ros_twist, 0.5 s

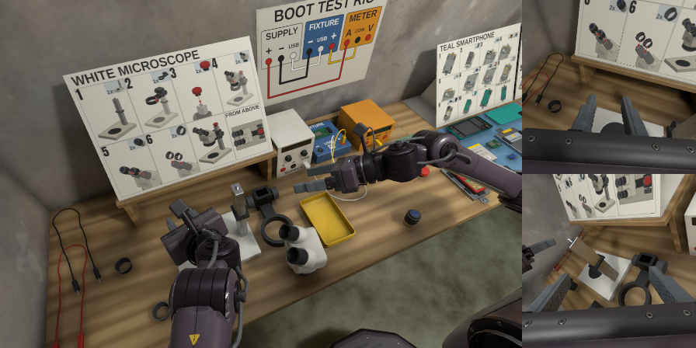R 513 141 221, 47 76 -45, 59 -65 -48, 110. L 521 441 226, 84 22 -50, 26 -97 0, 34. Base. Camera 151 399 762, 60 -23 -77, -38 -92 -1

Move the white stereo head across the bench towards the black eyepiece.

right_twist: {linear: {x: -0.178, y: -0.026, z: -0.150}, angular: {x: -0.76, y: -0.55, z: 1.16}}
right_gripper: {position: 0.110}
left_twist: {linear: {x: 0.000, y: 0.000, z: 0.000}, angular: {x: 0.00, y: 0.00, z: 0.00}}
left_gripper: {position: 0.034}
cmd_vel: {linear: {x: 0.000, y: 0.000}, angular: {z: 0.000}}
